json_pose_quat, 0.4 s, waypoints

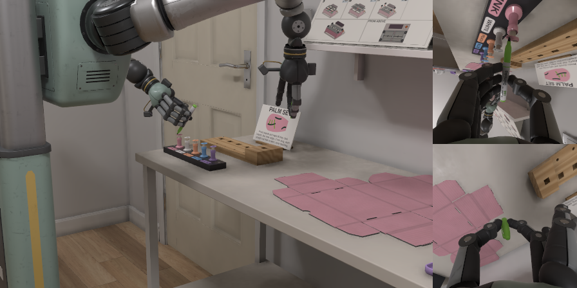R 575 -211 182, 6 9 -99, 49 86 10, 5, tips 0 -12 144, 23 89 140, 0 10 145, -23 78 145. L 458 164 123, 36 -73 -58, 90 44 -1, 6, tips 0 13 144, 23 -11 146, 0 -11 146, -23 -11 147. Base. Camera -445 -1340 448, 55 80 -23, 83 -56 -1
{"right": {"position": [0.575, -0.211, 0.182], "rotation": [0.016, 0.256, 0.965, 0.049], "gripper": 0.005, "thumb": [0.000, -0.012, 0.144], "index": [0.023, 0.089, 0.140], "middle": [0.000, 0.010, 0.145], "ring": [-0.023, 0.078, 0.145]}, "left": {"position": [0.458, 0.164, 0.123], "rotation": [0.390, 0.467, 0.755, -0.245], "gripper": 0.006, "thumb": [0.000, 0.013, 0.144], "index": [0.023, -0.011, 0.146], "middle": [0.000, -0.011, 0.146], "ring": [-0.023, -0.011, 0.147]}, "base": [0.000, 0.000, 0.000]}

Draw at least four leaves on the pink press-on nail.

{"right": {"position": [0.574, -0.211, 0.182], "gripper": 0.000, "thumb": [0.000, 0.018, 0.125], "index": [0.023, 0.090, 0.139], "middle": [0.000, -0.035, 0.109]}, "left": {"position": [0.459, 0.162, 0.124], "rotation": [0.389, 0.468, 0.755, -0.245], "gripper": 0.000, "thumb": [0.000, -0.017, 0.126], "index": [0.023, 0.008, 0.137], "middle": [0.000, 0.008, 0.137], "ring": [-0.023, 0.009, 0.137]}}
